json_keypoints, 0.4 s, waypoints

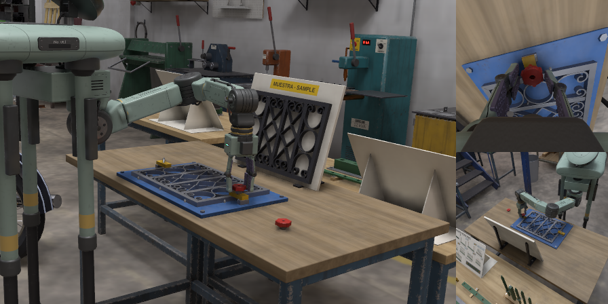R 409 -449 903, 0 0 -100, -88 48 0, 48. Base. Camera -885 -1420 1359, 77 60 -22, 63 -78 4
{"arm": {"points": [408.6, -449.0, 1023.3, 438.9, -465.0, 903.4, 378.9, -432.5, 903.3]}, "base": [0.0, 0.0, 0.000]}

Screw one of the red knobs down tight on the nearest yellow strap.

{"arm": {"points": [408.5, -449.1, 1024.3, 440.2, -435.6, 904.4, 377.2, -461.7, 904.2]}, "base": [0.0, -0.1, 0.000]}
